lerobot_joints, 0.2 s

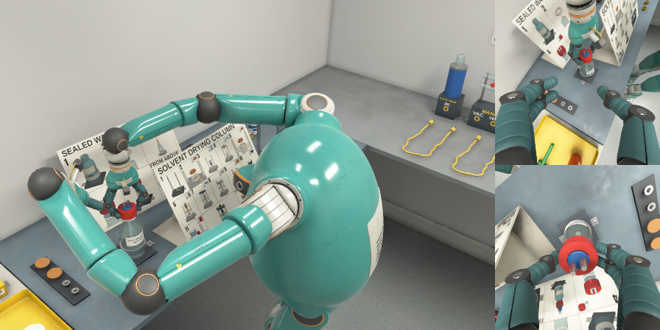R joints 105 9 -75 53 -85 90 -159, 486 122 179, -1 0 -100, 72 70 -1, 45, tips 0 -31 145, 12 31 146, -12 31 146. L joints 52 76 -11 92 -64 90 -148, 472 304 339, 19 -65 -73, -98 -9 -18, 59, tips 0 39 145, 12 -37 146, -12 -37 146. Torso joints 482. Base. Camera -268 1132 1145, 29 -78 -56, -94 -35 0
{"right_j1.pos": 104.7, "right_j2.pos": 8.5, "right_j3.pos": -75.4, "right_j4.pos": 52.9, "right_j5.pos": -85.2, "right_j6.pos": 89.6, "right_j7.pos": -158.7, "right_grip.pos": 36, "right_thumb_x.pos": 0.0, "right_thumb_y.pos": -31.4, "right_thumb_z.pos": 145.2, "right_index_x.pos": 11.5, "right_index_y.pos": 31.2, "right_index_z.pos": 146.4, "right_middle_x.pos": -11.5, "right_middle_y.pos": 30.9, "right_middle_z.pos": 146.4, "left_j1.pos": 52.3, "left_j2.pos": 76.0, "left_j3.pos": -10.9, "left_j4.pos": 91.7, "left_j5.pos": -64.0, "left_j6.pos": 90.4, "left_j7.pos": -147.6, "left_grip.pos": 47, "left_thumb_x.pos": 0.0, "left_thumb_y.pos": 38.8, "left_thumb_z.pos": 145.4, "left_index_x.pos": 11.5, "left_index_y.pos": -37.5, "left_index_z.pos": 146.4, "left_middle_x.pos": -11.5, "left_middle_y.pos": -37.5, "left_middle_z.pos": 146.5, "t1.pos": 481.6, "forward.pos": 0.0, "left.pos": 0.0, "turn_left.pos": 0.0}

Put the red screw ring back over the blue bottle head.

{"right_j1.pos": 103.9, "right_j2.pos": 8.4, "right_j3.pos": -75.9, "right_j4.pos": 53.1, "right_j5.pos": -85.7, "right_j6.pos": 88.9, "right_j7.pos": -158.6, "right_grip.pos": 24, "right_thumb_x.pos": 0.0, "right_thumb_y.pos": -13.3, "right_thumb_z.pos": 140.2, "right_index_x.pos": 11.5, "right_index_y.pos": 17.2, "right_index_z.pos": 143.4, "right_middle_x.pos": -11.5, "right_middle_y.pos": 16.0, "right_middle_z.pos": 142.5, "left_j1.pos": 52.3, "left_j2.pos": 76.0, "left_j3.pos": -10.9, "left_j4.pos": 91.7, "left_j5.pos": -64.0, "left_j6.pos": 90.4, "left_j7.pos": -147.6, "left_grip.pos": 47, "left_thumb_x.pos": 0.0, "left_thumb_y.pos": 39.1, "left_thumb_z.pos": 145.4, "left_index_x.pos": 11.5, "left_index_y.pos": -37.3, "left_index_z.pos": 146.4, "left_middle_x.pos": -11.5, "left_middle_y.pos": -37.3, "left_middle_z.pos": 146.5, "t1.pos": 481.6, "forward.pos": 0.1, "left.pos": -0.2, "turn_left.pos": 0.0}
